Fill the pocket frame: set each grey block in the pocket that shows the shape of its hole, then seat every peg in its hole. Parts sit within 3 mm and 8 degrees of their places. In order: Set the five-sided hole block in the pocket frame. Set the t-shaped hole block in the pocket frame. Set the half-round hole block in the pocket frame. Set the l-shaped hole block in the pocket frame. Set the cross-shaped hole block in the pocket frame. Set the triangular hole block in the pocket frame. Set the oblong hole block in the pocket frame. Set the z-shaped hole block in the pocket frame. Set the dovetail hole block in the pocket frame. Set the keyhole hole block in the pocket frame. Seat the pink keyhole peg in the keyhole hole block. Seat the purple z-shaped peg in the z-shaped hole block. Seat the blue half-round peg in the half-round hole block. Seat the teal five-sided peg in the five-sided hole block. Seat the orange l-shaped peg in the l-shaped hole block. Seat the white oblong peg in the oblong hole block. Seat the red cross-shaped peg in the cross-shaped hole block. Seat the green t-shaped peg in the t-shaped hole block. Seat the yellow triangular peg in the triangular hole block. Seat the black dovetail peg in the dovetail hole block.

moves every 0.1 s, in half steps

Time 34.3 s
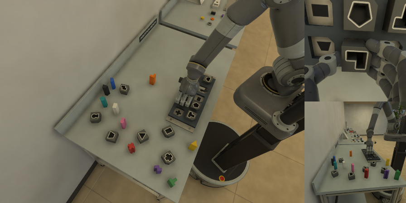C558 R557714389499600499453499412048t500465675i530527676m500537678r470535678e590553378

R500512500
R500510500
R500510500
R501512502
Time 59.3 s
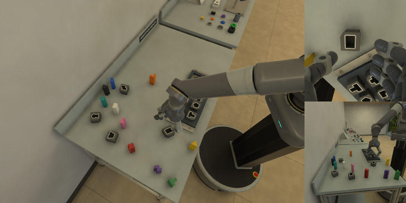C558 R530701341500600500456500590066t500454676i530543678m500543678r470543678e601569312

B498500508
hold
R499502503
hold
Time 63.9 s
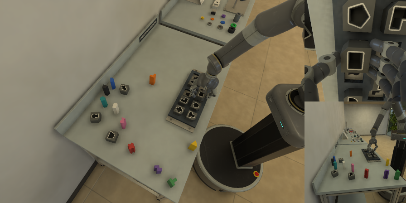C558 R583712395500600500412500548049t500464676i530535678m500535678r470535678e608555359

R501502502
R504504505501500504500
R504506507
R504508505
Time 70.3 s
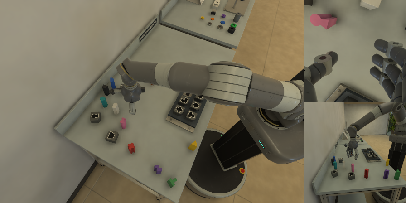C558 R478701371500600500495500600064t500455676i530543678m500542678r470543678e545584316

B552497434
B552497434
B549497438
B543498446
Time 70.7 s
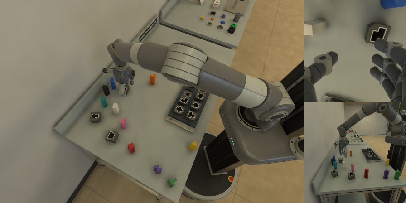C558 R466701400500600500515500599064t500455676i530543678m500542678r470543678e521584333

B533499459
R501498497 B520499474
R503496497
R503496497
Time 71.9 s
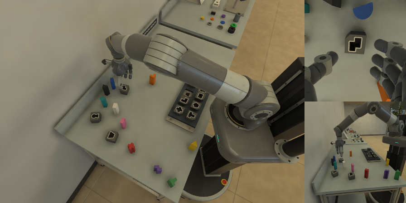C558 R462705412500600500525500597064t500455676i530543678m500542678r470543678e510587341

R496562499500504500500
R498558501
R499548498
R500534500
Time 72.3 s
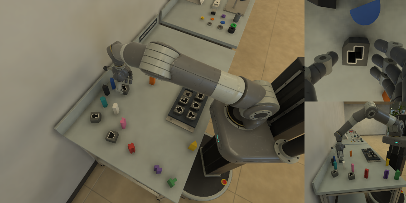C558 R462718412500600500527500596064t500455676i530543678m500542678r470543678e508595343

R500524500
R500512500
hold
hold
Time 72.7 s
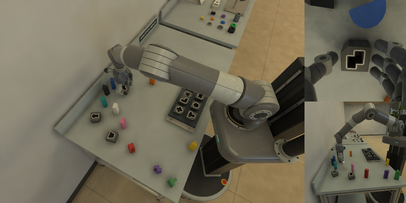C558 R462721412500600500527500596064t500455676i530543678m500542678r470543678e507597344

Rt500504500i500496500m500496500r500496500
Rt500512500i500488500m500488500r500488500
Rt500504500i500498500m500498500r500498500
Rt500502500i500498500m500498500r500498500
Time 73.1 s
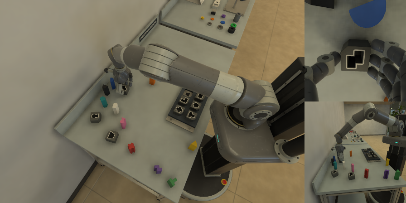C558 R462721412500600500527500596052t500461676i530536678m500536679r470536678e507596344

Rt500501500i500499500m500499500r500499500
Rt500509498i500494499m500494499r500494499
Rt500515496i500491498m500490498r500491498
Rt500519495i500490498m500489498r500490498
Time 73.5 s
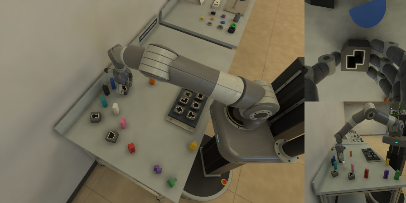C558 R462721412500600500527500596049t500463675i530535678m500535678r470535678e507596344

R500498500i500490498
R500486500m500489498
R503470501
R516442503500496500500
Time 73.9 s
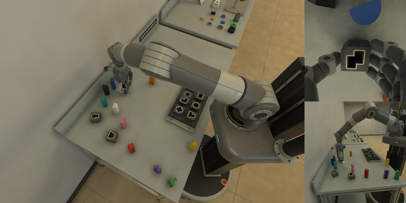C558 R462717412500600500527500596049t500463675i530535678m500535678r470534678e508594344

R536418507500488500500
R568412515500478500500
R598420523500470500500e551412507
R614444528499464498500e554420516
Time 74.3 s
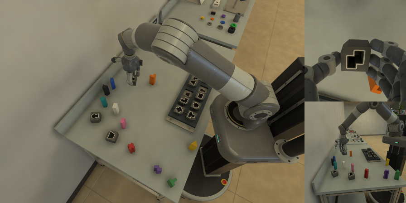C558 R479699416499600501508500600049t500463675i530535678m500535678r470534678e517576343

R618466526499462498500e553432527
R620486526499462498500
R621496528499464498500
R619500528499464498500
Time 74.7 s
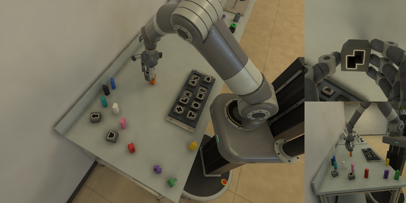C558 R506696422499600500479499598049t500463675i530535678m500535678r470534678e529563350

R618500526499462498500
R618500525499462498500
R618500526499464498500
R618500526499464498500
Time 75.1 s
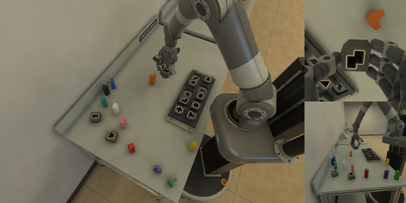C558 R532696428499600500452500588049t500463675i530535678m500535678r470534678e542555361

R616500527499464498500
R616500527500464500500
R618500525500462500500e557486540
R620500526499462498500
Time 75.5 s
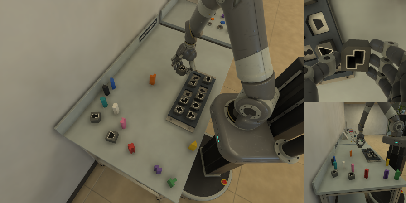C558 R558696434499600500429499570049t500463675i530535678m500535678r470534678e556550371

R614504526499464498500
R607534524500468500500
R593564520500470500500
R566572514500478500500
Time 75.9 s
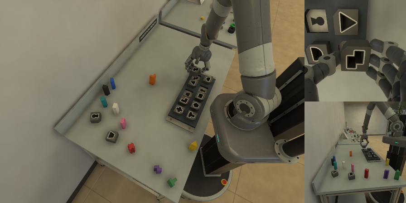C558 R580706439499600499414500551049t500463675i530535678m500535678r470534678e568553384

R539562508502488499500
R518536503
hold
hold
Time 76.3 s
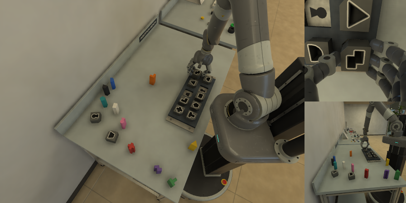C558 R583713439499600500412499548049t500463675i530535678m500535678r470534678e571558392

hold
hold
R503502501
R507504502502502499500
R507508502
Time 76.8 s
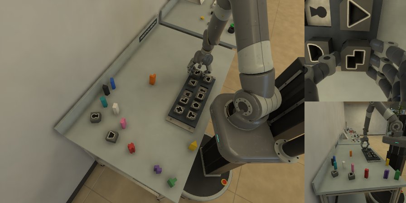C558 R584713440500600501413499548049t500463675i530535678m500535678r470534678e572558392

R504510499
R500510500
R500510500
R500510500
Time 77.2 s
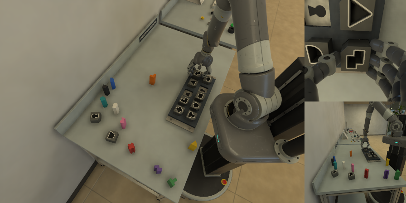C558 R585715440500600501413499549049t500463675i530535678m500535678r470534678e572559394

R500510500
R500510500
R500510500
R500510500
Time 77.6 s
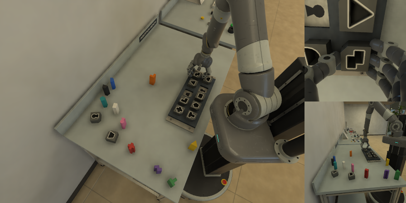C558 R585718440500600501413499549049t500463675i530535678m500535678r470534678e572561396

R499508498
hold
R500500500
hold
hold
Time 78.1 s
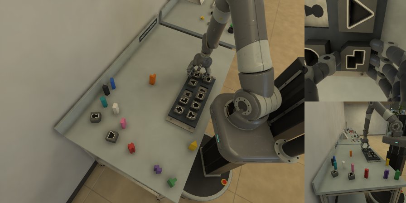C558 R585718440500600501413499549049t500463675i530535678m500535678r470534678e572561396

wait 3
R499498498t500509498i500495499m500495499r500496499
Rt500501500i500499500m500499500r500499500
R500498500t500498500i500502500m500502500r500502500
R500496500t500497500i500503500m500503500r500503500
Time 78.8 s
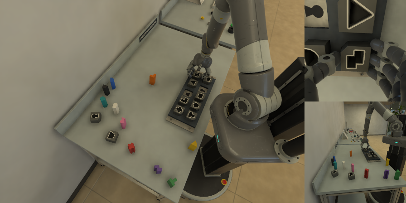C558 R584718440500600501413499549051t500462676i530536678m500536678r470535678e572561396

Rt500497500i500503500m500503500r500503500
R500496500
R500494500t500497500
R500490500r500501500
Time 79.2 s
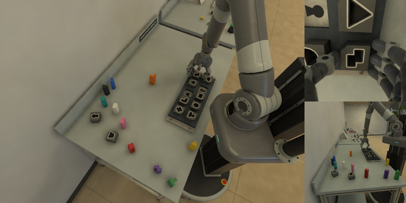C558 R584717440500600501413499549056t500460676i530538678m500539678r470538678e572560395

R502484499
R499476498
R486474490i500501500m500501500r500501500
R471474476500498500500
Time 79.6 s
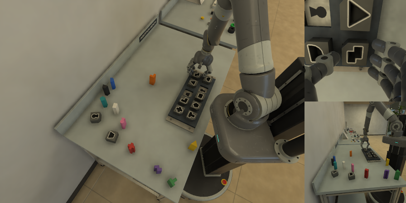C558 R583712439499600501413499549057t500458675i530538678m500539678r470538678e571557392

R443462455500496500500r500501500
R420450436500496500500
R408458425500494500500
R404476420500494500500
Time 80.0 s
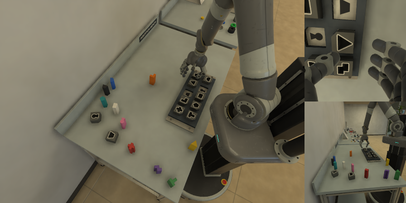C558 R567703426499600502411498546058t500458675i530539678m500540678r470539678e565548376

R403490422498494501500
R403498422499494503500
R403500422499494503500
R405500422498494501500
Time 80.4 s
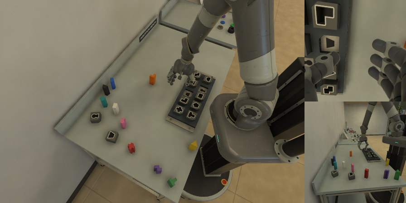C558 R546702409498600502409498542058t500458675i530539678m500540678r470539678e558546363

R405500422500494500500
R403500422501494502500
R402498421499494503500
R405498422499494503500e465508440
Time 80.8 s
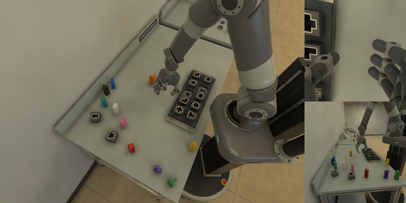C558 R524702391498600501407498538058t500458675i530539678m500540678r470539678e549546350

R403500422499494503500
R405500422501494502500
R405500422501494502500
R403500422499494503500
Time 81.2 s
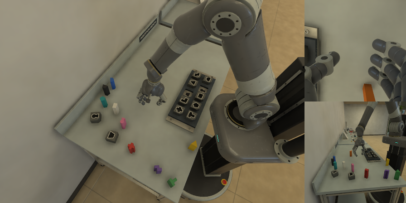C558 R503702374497600502406497533058t500458675i530539678m500540678r470539678e542549336

R403500422499494503500
R404498424501494502500
R405498422501494502500
R405502422499494503500
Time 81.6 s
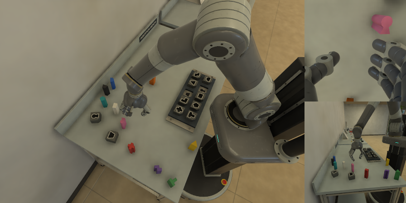C558 R482702356496600502405496529058t500458675i530539678m500540678r470539678e535554324

R405510422499494503500
R405518424499494503500
R412530430501494502500e458554455
R425540438501496502500e458558461
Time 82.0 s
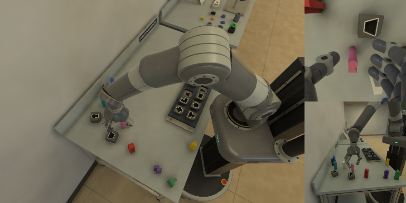C558 R461706340496600502403496525058t500458675i530539678m500540678r470539678e526565314

R448534456499498503500e470544478
R467522477499498503500
R486508490
hold
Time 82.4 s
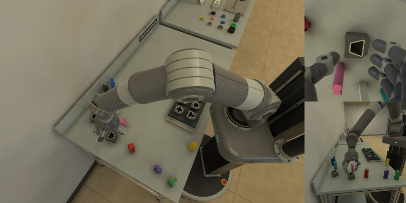C558 R452711333496600501403496524058t500458675i530539678m500540678r470539678e521572310

hold
hold
hold
hold
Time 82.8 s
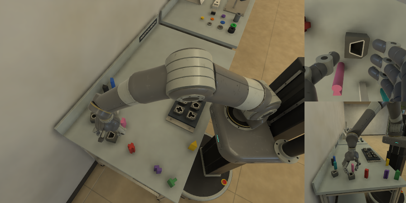C558 R453711333495600501403495524058t500458675i530539678m500540678r470539678e521572310

R495512497501504502500t500496500i500504500m500503500r500504500
R492526494501506502500
R492536494500504500500m500503500
R495538497500502500500
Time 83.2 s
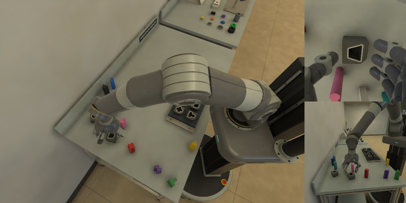C558 R451716332495600501404495527063t500455675i530542678m500542678r470542678e519575309

R498532501
R501520502
R501510502
hold
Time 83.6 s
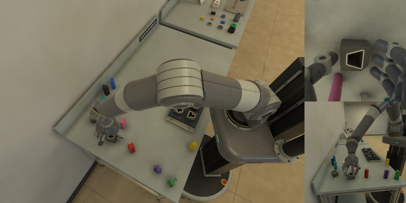C558 R451721332495600502404495527064t500455675i530543678m500543678r470543678e517579310

hold
hold
Rt500508500i500492500m500491500r500492500
Rt500512500i500488500m500488500r500488500
hold
